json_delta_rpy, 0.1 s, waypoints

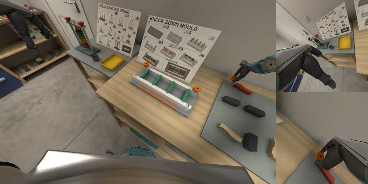R 590 -552 883, 0 0 -100, 86 -51 0, 17, tips 15 24 124, 15 68 125, 6 44 67. L 466 365 1121, 0 0 -100, -97 -25 0, 96, tips 15 12 123, 21 -106 124, 4 -106 125. Base. Camera 163 5 1292, 57 4 -82, 7 -100 0

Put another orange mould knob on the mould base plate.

{"right": {"position": {"x": -0.4, "y": 21.4, "z": 70.8}, "rotation": {"roll": 0.0, "pitch": 0.0, "yaw": -0.1}, "grip": 0.02, "thumb": {"thumb_x": 3.6, "thumb_y": 15.8, "thumb_z": -3.9}, "index": {"index_x": 1.4, "index_y": -15.7, "index_z": -3.9}, "middle": {"middle_x": 0.0, "middle_y": 1.0, "middle_z": -3.9}}, "left": {"position": {"x": 0.2, "y": -0.3, "z": -0.1}, "rotation": {"roll": 0.2, "pitch": 0.0, "yaw": 0.0}}}
